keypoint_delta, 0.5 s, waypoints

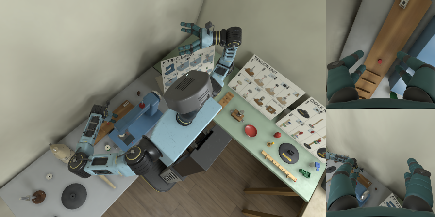R 167 671 629, -95 28 12, 9 -10 99, 112, tips 19 -66 131, 19 66 131, -19 66 131, -19 -66 131. L -219 1215 426, 5 98 18, 97 -1 -24, 68, tips 19 40 125, 19 -44 129, -19 -43 128, -19 43 128. Base. Camera 1290, 11 92 38, 99 -12 0

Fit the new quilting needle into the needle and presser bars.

R500500500500500500500500500 L480515466503470566590470567t500478484i500521480m500521481r500479481 B500500500
